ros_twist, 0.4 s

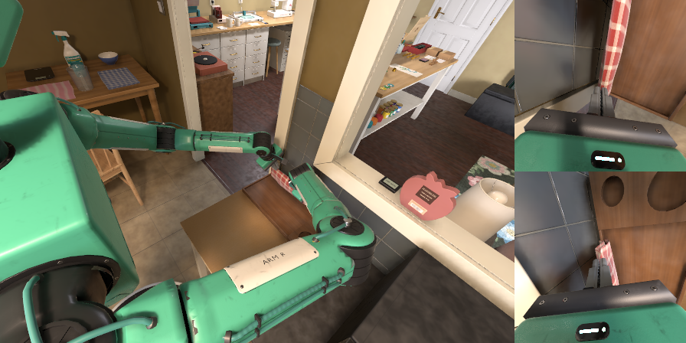R 775 -47 127, 50 1 -87, -87 -4 -50, 2. L 765 163 125, 50 1 -87, -87 -2 -50, 2. Base. Camera 198 -358 855, 46 53 -71, 80 -60 8

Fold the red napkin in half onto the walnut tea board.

right_twist: {linear: {x: -0.122, y: -0.004, z: -0.106}, angular: {x: 0.00, y: 0.00, z: 0.00}}
right_gripper: {position: 0.000}
left_twist: {linear: {x: -0.121, y: -0.003, z: -0.106}, angular: {x: -0.01, y: -0.01, z: -0.01}}
left_gripper: {position: 0.004}
cmd_vel: {linear: {x: 0.000, y: 0.000}, angular: {z: 0.000}}
